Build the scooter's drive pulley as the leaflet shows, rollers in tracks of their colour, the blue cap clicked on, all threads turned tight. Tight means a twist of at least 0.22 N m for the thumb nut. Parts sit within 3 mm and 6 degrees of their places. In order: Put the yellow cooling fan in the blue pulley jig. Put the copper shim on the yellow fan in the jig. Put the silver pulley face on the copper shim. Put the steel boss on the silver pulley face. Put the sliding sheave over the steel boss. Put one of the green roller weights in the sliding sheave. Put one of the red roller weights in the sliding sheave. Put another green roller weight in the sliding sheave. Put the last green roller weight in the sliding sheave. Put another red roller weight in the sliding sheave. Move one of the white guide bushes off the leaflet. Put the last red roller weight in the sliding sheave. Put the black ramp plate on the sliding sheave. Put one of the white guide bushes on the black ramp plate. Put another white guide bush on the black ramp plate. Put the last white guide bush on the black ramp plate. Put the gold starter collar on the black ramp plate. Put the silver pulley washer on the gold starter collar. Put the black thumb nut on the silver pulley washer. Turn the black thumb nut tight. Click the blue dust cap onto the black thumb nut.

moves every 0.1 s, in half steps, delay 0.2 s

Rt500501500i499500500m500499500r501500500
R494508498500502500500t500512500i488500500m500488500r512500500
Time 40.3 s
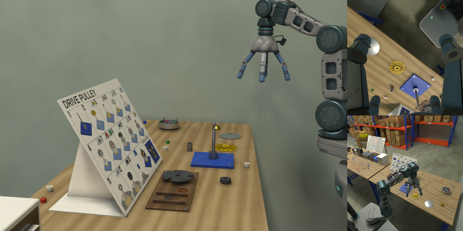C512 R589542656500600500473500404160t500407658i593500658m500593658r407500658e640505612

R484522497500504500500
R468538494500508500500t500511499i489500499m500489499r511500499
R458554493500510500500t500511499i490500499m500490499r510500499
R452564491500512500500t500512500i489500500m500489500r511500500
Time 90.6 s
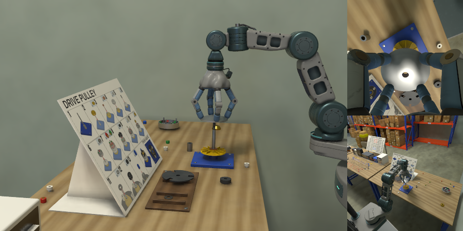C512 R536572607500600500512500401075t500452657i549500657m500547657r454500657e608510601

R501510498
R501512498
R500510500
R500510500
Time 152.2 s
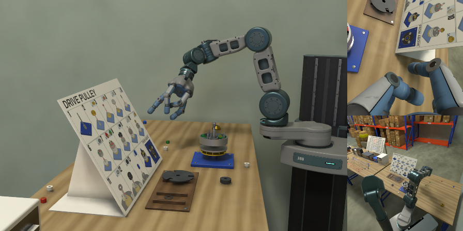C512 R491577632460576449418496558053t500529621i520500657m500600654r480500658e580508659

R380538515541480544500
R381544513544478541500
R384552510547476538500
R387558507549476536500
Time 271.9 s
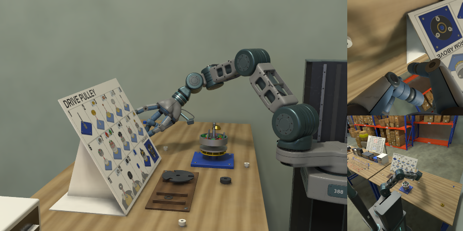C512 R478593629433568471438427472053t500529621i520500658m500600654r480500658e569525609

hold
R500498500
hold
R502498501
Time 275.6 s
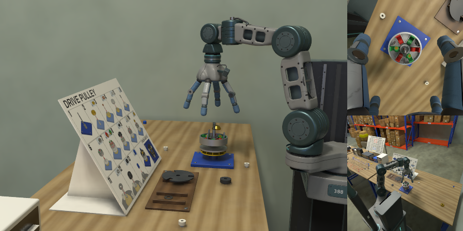C512 R534566613500600500407500536160t500406658i585500660m500594657r407500657e590506567

Ri489500502
Ri489500502
Ri489500501
Ri489500501
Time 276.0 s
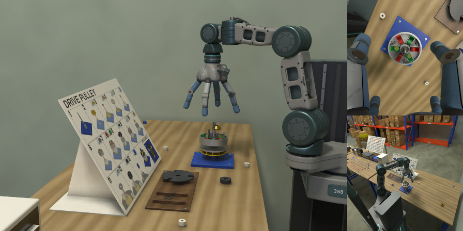C512 R534566613500600500407500536160t500406658i573500662m500594657r407500657e590506567

Ri489500501
Ri489500500
Ri489500500
Ri489500499
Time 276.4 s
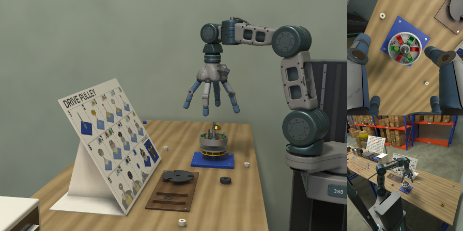C512 R534566613500600500407500536160t500406658i560500664m500594657r407500657e590506567

R498502499i489500499
R498504499500504500500i489500499
R498506499500506500500i489500498
R496508499500510500500i489500498
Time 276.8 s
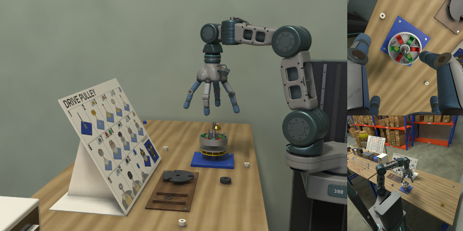C512 R534567613500600500407500536160t500406658i547500663m500594657r407500657e590506567

R496510499500512500500i489500498
R494510498500512500500i491500498
R496510499500510500500i491500498
R494510498500510500500i492500498
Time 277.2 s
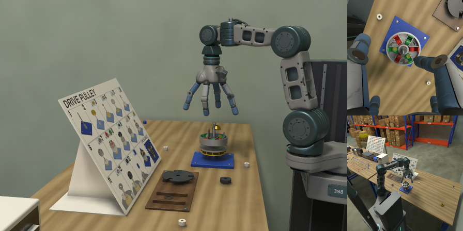C512 R533568612500600500410500543160t500406658i534500661m500594657r407500657e589507567

R494510498500512500500i493500499
R495510496500512500500i493500499
R497508497500510500500i493500499
R498506499500506500500i494500498
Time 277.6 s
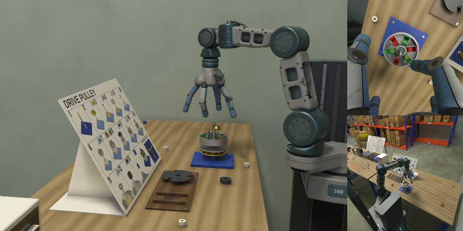C512 R532571612500600500414500550160t500406658i525500659m500594657r407500657e589507568

R498504499500504500500i496500499
hold
hold
hold
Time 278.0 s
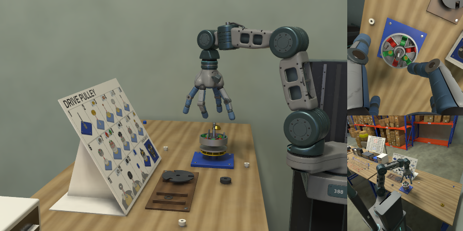C512 R531572612500600500416500554160t500406658i518500658m500594657r407500657e588507568

R500526500
R500554500
R502566501
R502564501
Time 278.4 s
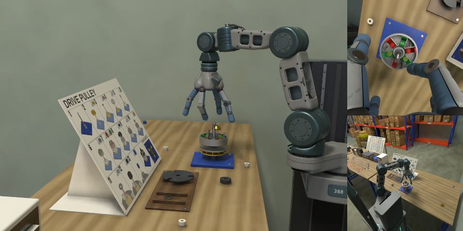C512 R531577612500600500416500554160t500406658i518500658m500594657r407500657e588507568

R500552500
R500538500
R500522500
R500512500
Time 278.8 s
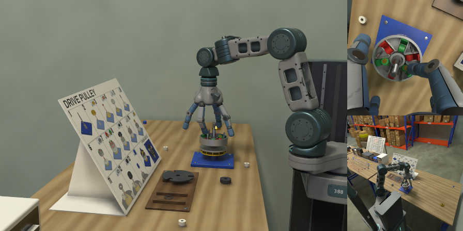C512 R531588612500600500416500554160t500406658i518500658m500594657r407500657e586508568

hold
R502502501
R503500503
R505498506
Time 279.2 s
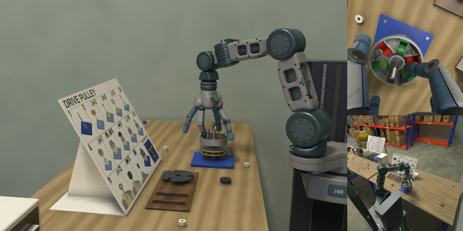C512 R531590612500600500416500554160t500406658i518500658m500594657r407500657e586508568

R505498506
R505500504
R502500501
R498500499
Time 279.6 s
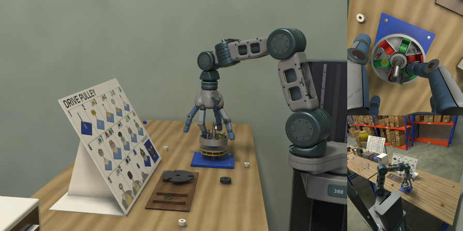C512 R532590613500600500416500554160t500406658i518500658m500594657r407500657e587508568

R497500497
R497498497
R499494497
R499490497
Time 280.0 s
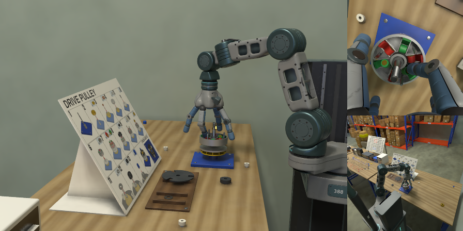C512 R532590612500600500416500554160t500406658i518500658m500594657r407500657e586508568

R500476500
R500458500
R502428501
R500410500
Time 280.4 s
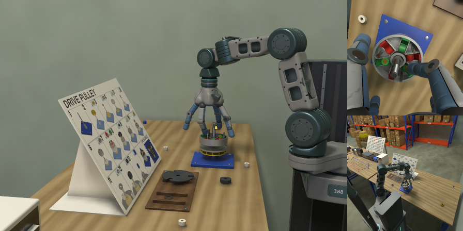C512 R532585612500600500416500554160t500406658i518500658m500594657r407500657e587508568

R500436500
R500476500
hold
hold
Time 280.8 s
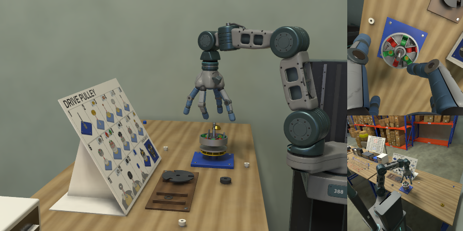C512 R532572612500600500416500554160t500406658i518500658m500594657r407500657e589507568

hold
hold
R498526499
R496552499
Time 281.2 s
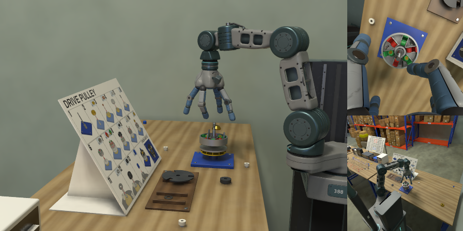C512 R532572612500600500416500554160t500406658i518500658m500594657r407500657e588507568

R496564499
R498562499
R500550500
R500536500
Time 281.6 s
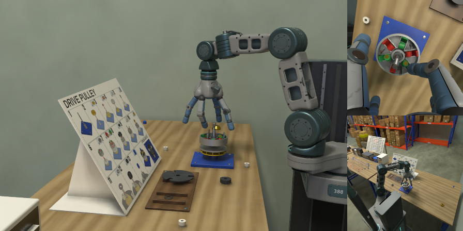C512 R531584612500600500416500554160t500406658i518500658m500594657r407500657e587508568

R503522499
R503512499
R500504500
hold
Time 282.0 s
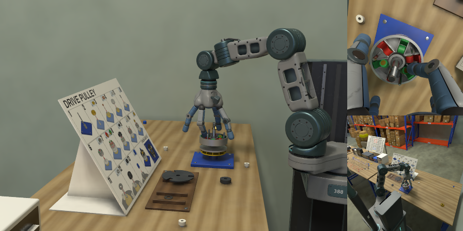C512 R531590612500600500416500554160t500406658i518500658m500594657r407500657e586508568

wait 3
R501502503
hold
R503500503
R503500503
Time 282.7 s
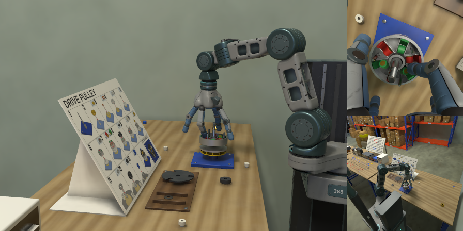C512 R531590612500600500416500554160t500406658i518500658m500594657r407500657e586508569

hold
R501500503
hold
hold
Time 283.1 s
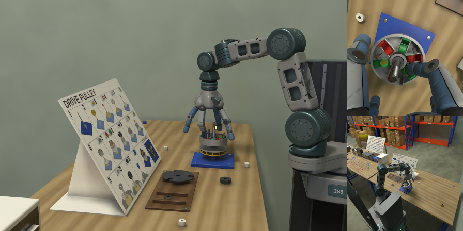C512 R532590613500600500416500554160t500406658i518500658m500594657r407500657e586508569

hold
hold
hold
hold
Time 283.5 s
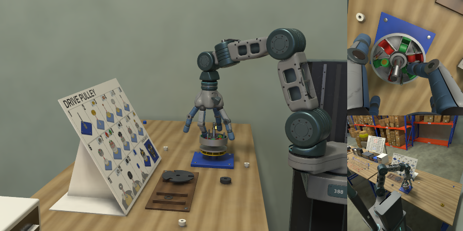C512 R532590613500600500416500554160t500406658i518500658m500594657r407500657e586508569

hold
hold
hold
hold
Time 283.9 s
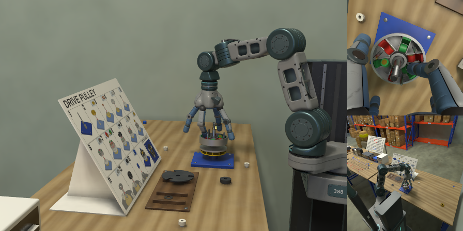C512 R532590613500600500416500554160t500406658i518500658m500594657r407500657e586508569

hold
hold
hold
hold
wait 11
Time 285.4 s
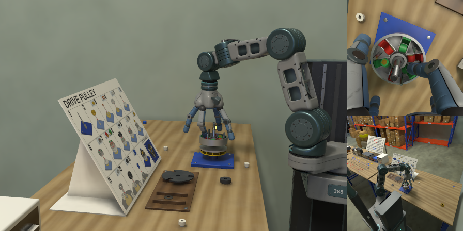C512 R532590613500600500416500554160t500406658i518500658m500594657r407500657e586508569

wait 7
R499500497
hold
R497498497
R497496497
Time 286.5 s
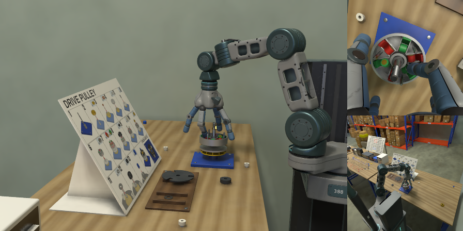C512 R532590613500600500416500554160t500406658i518500658m500594657r407500657e586508569

R499492497
R499486497
R499480497
R499476497
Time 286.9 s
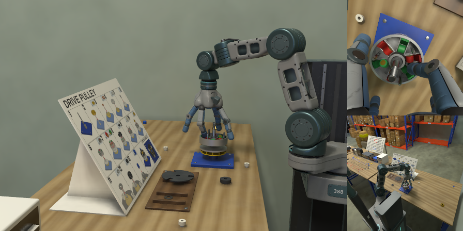C512 R531589612500600500416500554160t500406658i518500658m500594657r407500657e586508568

R500484500
R500494500
hold
hold
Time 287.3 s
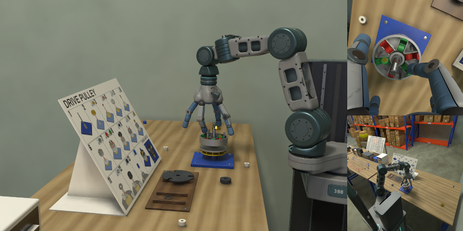C512 R531585612500600500416500554160t500406658i518500658m500594657r407500657e587508568

hold
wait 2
R499490496500496500500
R500478492500490500500
R508470480500484500500
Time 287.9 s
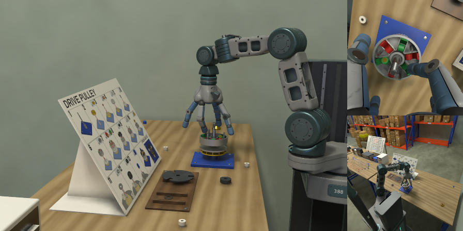C512 R531585612500600500415500553160t500406658i518500658m500594657r407500657e587508568

R518470470500480500500
R532478470500478500500
R543488484500476500500
R544500505500476500500
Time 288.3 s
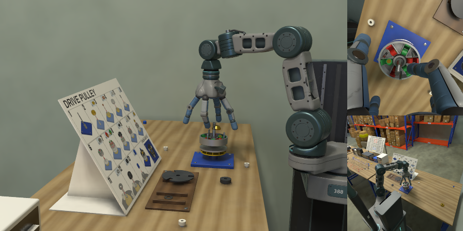C512 R534579606500600500409500541160t500406658i518500658m500594657r407500657e592506563

R540510521501478498500
R528516523499484497500
R516518517499488497500
R505520510500494500500
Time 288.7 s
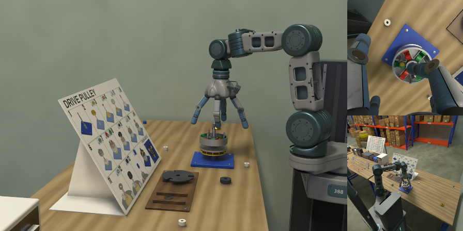C512 R543581609500600500404500527160t500406658i518500658m500594657r407500657e596505561

R501520503
R500514500
hold
R500500500
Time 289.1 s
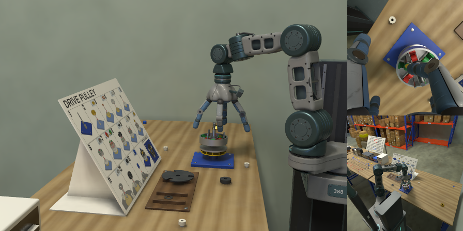C512 R543584610500600500403500524160t500406658i518500658m500594657r407500657e595505562

hold
hold
R500510500
R502520501
R502522501
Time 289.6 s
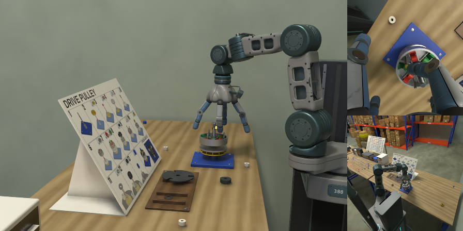C512 R543585610500600500403500524160t500406658i518500658m500594657r407500657e595505562

R502518501
R500514500
R499510502
R501506503
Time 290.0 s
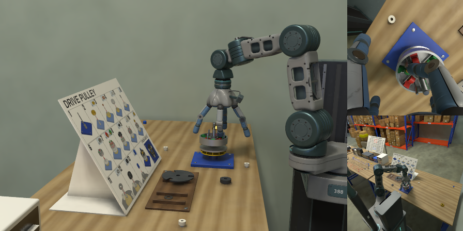C512 R543589610500600500403500524160t500406658i518500658m500594657r407500657e595506563

R501504503
hold
R499502502
hold
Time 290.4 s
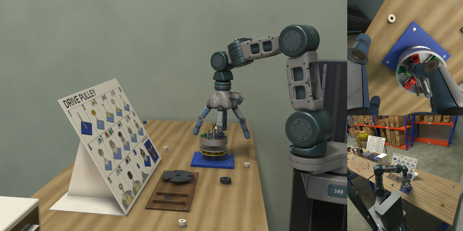C512 R544590611500600500403500524160t500406658i518500658m500594657r407500657e594506563

R501500503
R501500503
hold
hold
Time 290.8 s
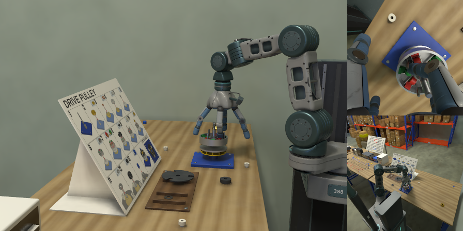C512 R544590611500600500403500524160t500406658i518500658m500594657r407500657e594506563

hold
hold
hold
hold
hold
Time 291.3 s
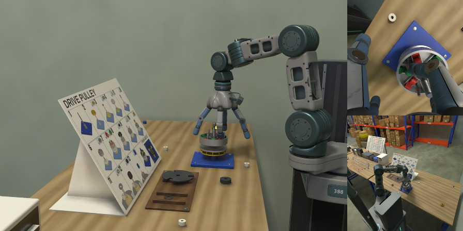C512 R544590611500600500403500524160t500406658i518500658m500594657r407500657e594506564

hold
Ri500500499
hold
hold
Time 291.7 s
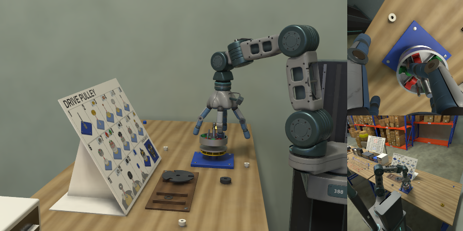C512 R544590611500600500403500524160t500406658i518500657m500594657r407500657e594506564

Ri500500501
Ri500500501
hold
hold
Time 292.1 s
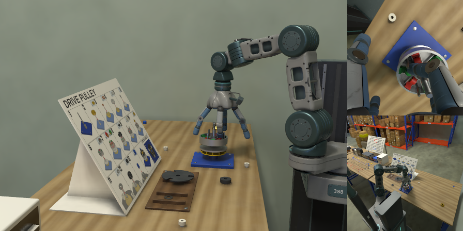C512 R544590611500600500403500524160t500406658i518500658m500594657r407500657e594506564

hold
hold
hold
hold
Ri500500499
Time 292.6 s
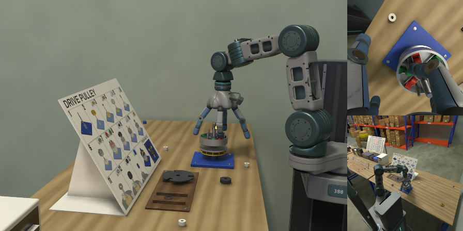C512 R544590611500600500403500524160t500406658i518500658m500594657r407500657e594506564

hold
hold
Ri500500501
Ri500500501
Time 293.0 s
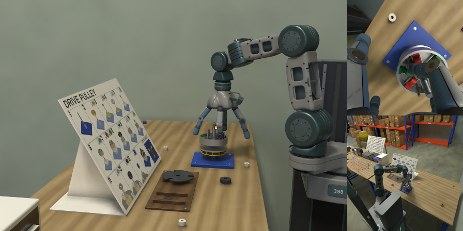C512 R544590611500600500403500524160t500406658i518500657m500594657r407500657e594506564

hold
hold
hold
hold
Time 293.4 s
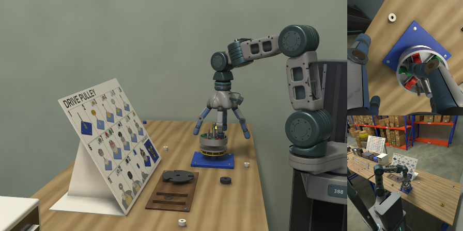C512 R544590611500600500403500524160t500406658i518500658m500594657r407500657e594506564

Ri500500499
hold
hold
hold
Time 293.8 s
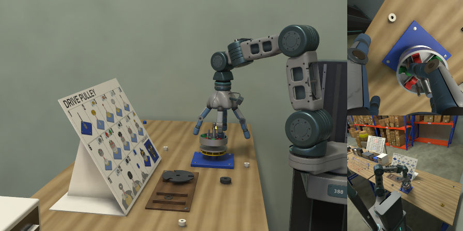C512 R544590611500600500403500524160t500406658i518500657m500594657r407500657e594506564

R501500498i500500501
hold
R499498496
hold
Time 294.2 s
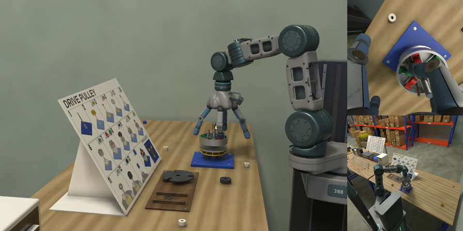C512 R544590611500600500403500524160t500406658i518500657m500594657r407500657e594506563

R499494496
R499488497
R499476497
R498468499
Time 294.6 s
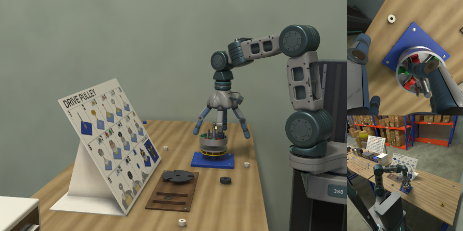C512 R544589610500600500403500524160t500406658i518500658m500594657r407500657e595506563

R498474499
hold
hold
hold
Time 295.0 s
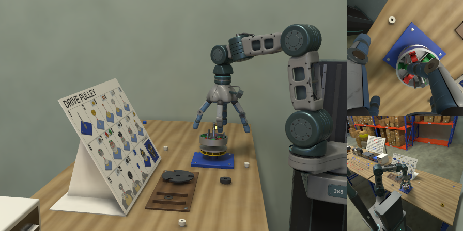C512 R543584610500600500403500524160t500406658i518500658m500594657r407500657e595505562

R501478503
R501454503
R502438501
R502440501
R502460501
